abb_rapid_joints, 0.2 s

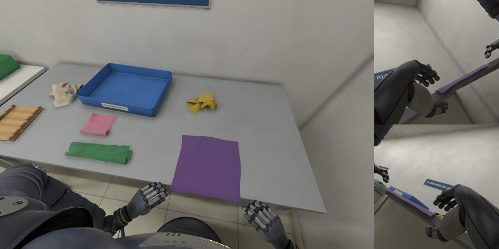R joints 32 55 -128 88 -123 -91 156, 247 -192 -3, 59 71 -38, 24 29 93, 48, tips 15 16 124, 21 78 125, 4 79 125, -13 79 122, -27 81 109. L joints 30 49 -125 92 -120 -85 149, 247 128 -3, 60 -71 -37, -24 28 -93, 49, tips 15 -15 124, 21 -79 125, 4 -79 125, -12 -80 122, -28 -81 109. Torso joints 788. Base. Head 10 52. Camera 124 13 643, 60 11 -79, 17 -98 0
T_ROB_R: MoveAbsJ [31.8,54.6,-128.4,88.0,-122.7,-91.3,155.9], vmax, fine, tool0;
T_ROB_R: g_MoveTo 47.8;
T_ROB_R: Set_thumb [15.0,15.6,124.3];
T_ROB_R: Set_index [20.9,78.4,125.5];
T_ROB_R: Set_middle [4.3,78.6,125.4];
T_ROB_R: Set_ring [-12.6,79.1,121.6];
T_ROB_R: Set_little [-27.4,81.0,109.3];
T_ROB_L: MoveAbsJ [29.5,49.2,-124.7,91.7,-120.3,-85.3,149.2], vmax, fine, tool0;
T_ROB_L: g_MoveTo 49.1;
T_ROB_L: Set_thumb [15.1,-14.8,124.3];
T_ROB_L: Set_index [20.9,-78.8,125.5];
T_ROB_L: Set_middle [3.9,-78.8,125.3];
T_ROB_L: Set_ring [-12.1,-79.5,121.8];
T_ROB_L: Set_little [-27.8,-80.8,108.8];
Set_torso [788.4];
Set_base [0.0,0.0,0.0];
Set_head [10.0,52.1];

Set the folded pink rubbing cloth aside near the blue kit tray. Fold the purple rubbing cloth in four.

T_ROB_R: MoveAbsJ [32.3,54.3,-128.1,88.3,-122.1,-90.4,155.9], vmax, fine, tool0;
T_ROB_R: g_MoveTo 48.1;
T_ROB_R: Set_thumb [15.2,15.4,124.4];
T_ROB_R: Set_index [21.0,78.2,125.5];
T_ROB_R: Set_middle [4.3,78.4,125.4];
T_ROB_R: Set_ring [-12.7,79.7,121.6];
T_ROB_R: Set_little [-27.5,80.7,109.2];
T_ROB_L: MoveAbsJ [30.0,49.1,-124.5,92.1,-119.8,-84.5,149.2], vmax, fine, tool0;
T_ROB_L: g_MoveTo 49.4;
T_ROB_L: Set_thumb [15.2,-14.6,124.3];
T_ROB_L: Set_index [20.8,-79.5,125.5];
T_ROB_L: Set_middle [3.8,-78.7,125.3];
T_ROB_L: Set_ring [-12.1,-80.0,121.8];
T_ROB_L: Set_little [-27.7,-81.5,108.9];
Set_head [10.1,52.1];
